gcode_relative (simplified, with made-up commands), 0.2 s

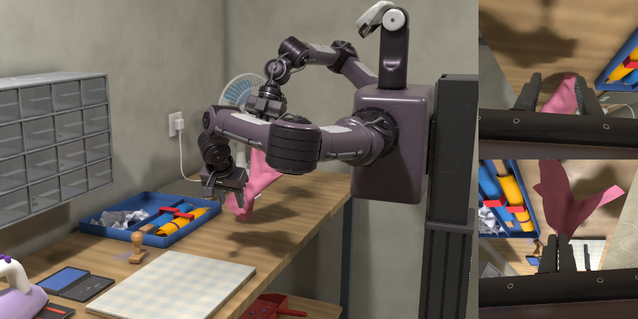R 428 2 1078, 16 41 -90, -99 8 -14, 2. L 416 200 954, 5 -57 -82, 100 0 7, 43. Base. Camera -156 1450 1405, 39 -89 -24, -92 -40 -1

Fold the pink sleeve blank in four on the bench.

T1 G91 G1 X0.0 Y0.0 Z0.0 A0.0 B0.0 C0.0 S0.0
